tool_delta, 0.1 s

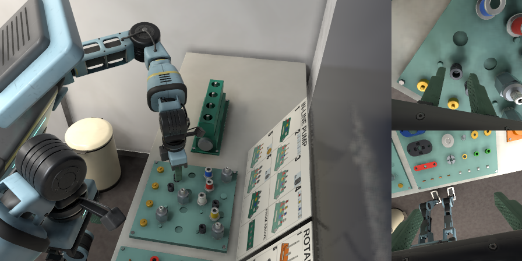R -197 604 346, 0 100 0, -17 0 -99, 110. L -69 941 800, 1 100 0, 27 0 -96, 35. Base. Camera 982, -1 69 72, 100 1 0

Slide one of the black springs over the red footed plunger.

R500500500 L500500515500500500500 B500500500
